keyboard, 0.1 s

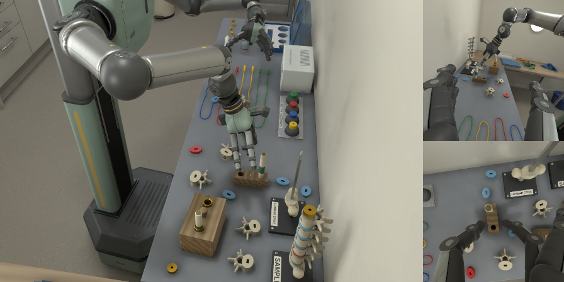R 122 807 849, 40 91 -10, -22 0 -98, 29, tips 0 -24 145, 23 103 129, 0 23 147, -23 103 129. L 135 697 1239, -19 7 -98, -98 -12 18, 126, tips 0 76 145, 23 -74 147, 0 -74 147, -23 -74 147. Camera 1781, 0 68 73, 100 0 0

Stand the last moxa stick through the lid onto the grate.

R> d4 f2 w3
